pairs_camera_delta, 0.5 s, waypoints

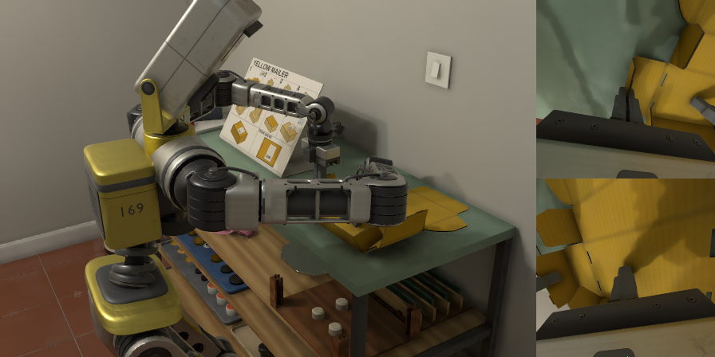R 224 109 1529, -11 60 79, 49 72 -48, 0. L 140 16 1646, 3 91 41, 52 33 -78, 2. Base. Camera 751, -3 -91 -41

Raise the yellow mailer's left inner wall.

R: position x=-1 y=+9 z=+3 rotation rx=-0.7 ry=-0.1 rz=+0.1 | L: position x=+14 y=-30 z=-40 rotation rx=+7.5 ry=-2.0 rz=+4.3 grip=-2 | base forward=+0 left=+0 turn_left=+0.0
